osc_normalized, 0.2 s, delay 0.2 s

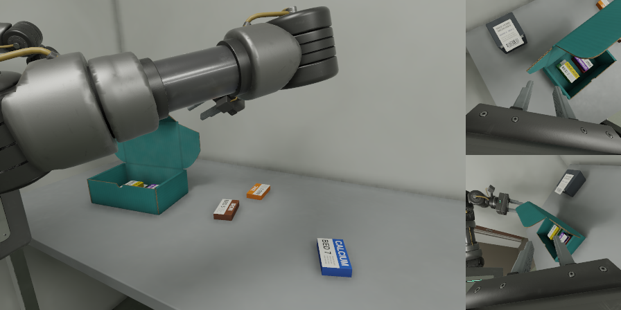R 626 -204 275, 7 89 -46, 68 -38 -63, 40. L 621 178 232, 32 -31 -90, -78 -62 -6, 40. Base. Camera -129 -592 403, 89 34 -29, 35 -94 -4

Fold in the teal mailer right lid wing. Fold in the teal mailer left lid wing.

[0.072, 0.014, -0.064, -0.336, -0.238, 0.281, 0.27, 0.105, 0.043, 0.009, 0.025, 0.045, -0.323, 0.28, 0.000, 0.000, 0.000]
